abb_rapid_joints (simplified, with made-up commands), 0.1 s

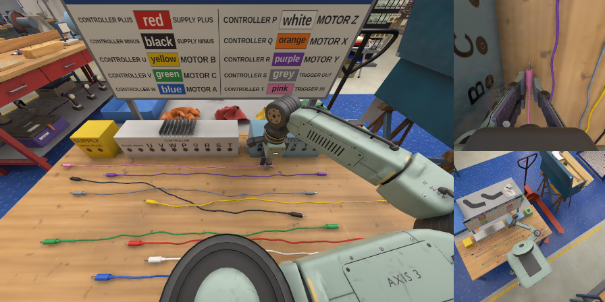R joints 86 101 -80 124 101 -90 129, 605 -152 20, 7 -3 -100, -100 0 -7, 12. Torso joints 587. Base. Head 0 46. Camera 236 0 478, 69 0 -72, 0 -100 0
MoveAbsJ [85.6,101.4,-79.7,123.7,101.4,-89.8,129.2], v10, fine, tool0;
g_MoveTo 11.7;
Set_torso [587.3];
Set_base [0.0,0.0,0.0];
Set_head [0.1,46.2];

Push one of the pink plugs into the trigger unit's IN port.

MoveAbsJ [85.1,102.4,-76.7,123.1,104.0,-91.6,127.2], v150, fine, tool0;
g_MoveTo 0.2;
Set_base [-0.2,0.0,0.0];
Set_head [0.3,46.2];
